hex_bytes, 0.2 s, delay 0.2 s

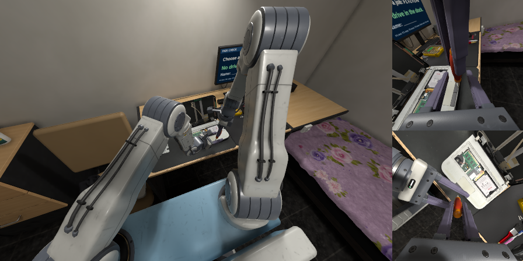R 128 560 479, -9 99 12, 40 -8 91, 19. L 130 608 490, 69 42 59, 59 15 -79, 44. Camera 726, 0 75 66, 100 0 0

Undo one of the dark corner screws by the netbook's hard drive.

800800800800800800FFF7FD7FC6B380080080070B
